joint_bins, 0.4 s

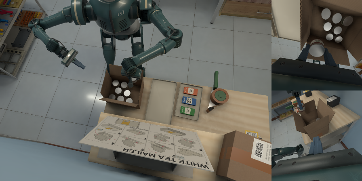R joints 40 77 -29 128 -73 54 -21, 407 -186 249, 37 72 -59, 89 -45 0, 0. L joints 102 30 -92 88 -74 100 47, 470 131 217, -14 3 -99, -20 -98 0, 47. Torso joints 348. Base. Camera 947 227 1228, -36 -7 -93, -2 100 -7

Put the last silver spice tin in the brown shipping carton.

128 129 128 128 128 128 128 7 110 117 120 125 114 109 134 85 128 128 128 128
